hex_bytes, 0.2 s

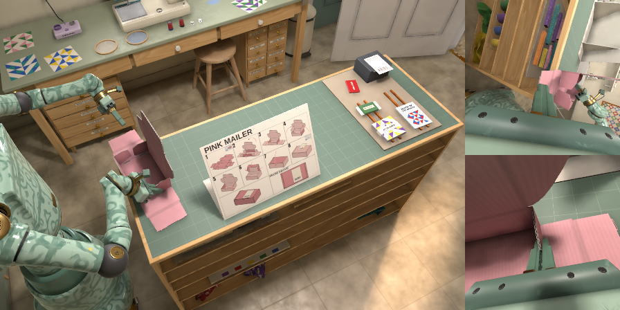R -331 1195 709, 53 78 33, 54 0 -84, 3. L -528 1186 1046, 59 55 -59, 29 -83 -48, 0. Base. Camera 1220, -3 81 59, 100 4 0

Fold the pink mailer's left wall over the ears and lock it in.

7FA81180A856801849FFF7E1802803800800800FFF800800800
